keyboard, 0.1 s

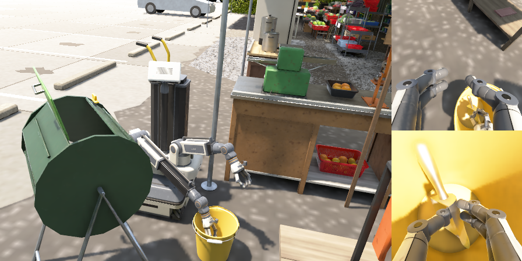R 201 1448 1483, 38 83 -39, -58 -12 -81, 1, tips 0 -8 146, 12 8 145, -12 12 147. L 365 1071 1552, 49 71 -51, -67 -7 -74, 27, tips 0 23 146, 12 -22 146, -12 -22 146. Camera 1570, 2 42 91, 100 -6 0

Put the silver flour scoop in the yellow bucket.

R> z2 thumb 0 -2 0 index 0 2 1 middle 0 2 0
